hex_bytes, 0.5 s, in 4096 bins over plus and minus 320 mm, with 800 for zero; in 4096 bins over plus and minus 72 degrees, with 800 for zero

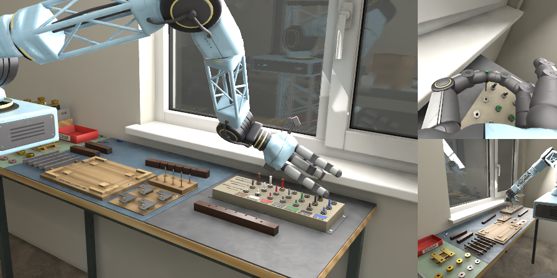R 322 414 1121, 88 46 -15, -8 -16 -98, 0, tips 0 -13 158, 30 103 172, 0 9 160, -30 103 172. Camera 509, 1 27 96, 100 -2 0

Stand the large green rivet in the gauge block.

7888117D78007E57F9FFF8008008008008067F98008008008008067F9
